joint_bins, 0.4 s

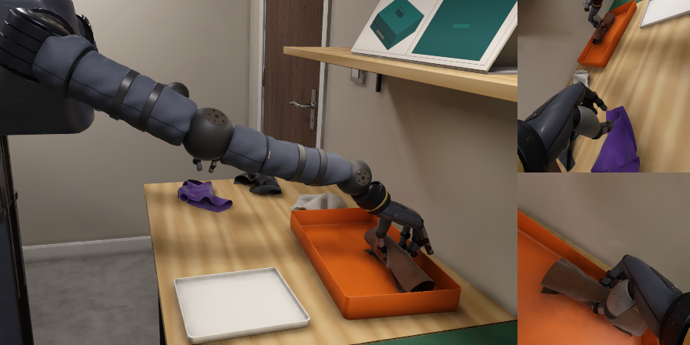R joints 61 14 -60 24 45 -30 18, 784 -253 48, 14 0 -99, 99 -3 14, 22, tips 15 10 124, 21 48 125, 4 46 125, -13 48 122, -28 90 109. L joints 6 56 -26 129 48 -61 9, 407 207 122, 0 0 -100, -79 62 0, 11, tips 15 -28 124, 16 -65 125, 6 -43 74, -10 -40 66, -22 -39 59. Torso joints 772. Base. Camera 265 -1173 520, 20 94 -28, 98 -20 2

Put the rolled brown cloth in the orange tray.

122 135 127 144 122 121 139 20 128 128 128 128 128 128 128 128 128 128 128 128 128 128 128 128 128 128 128 128 128 128 29 128 128 128 128 128 128 128 128 128 128 128 128 128 128 128 128 128 128 128
